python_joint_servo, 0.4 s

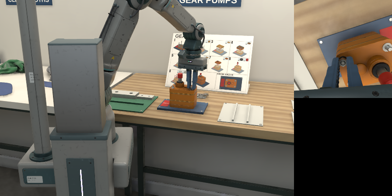R joints -83 -19 -133 110 -17 58 169, 297 -371 104, 0 0 -100, 51 86 0, 12. Torso joints 449. Camera -1068 -212 492, 95 2 -31, 2 -100 -1
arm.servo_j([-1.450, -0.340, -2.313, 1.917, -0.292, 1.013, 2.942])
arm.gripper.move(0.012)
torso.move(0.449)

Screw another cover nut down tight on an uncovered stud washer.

arm.servo_j([-1.453, -0.341, -2.316, 1.915, -0.290, 1.016, 2.965])
arm.gripper.move(0.000)
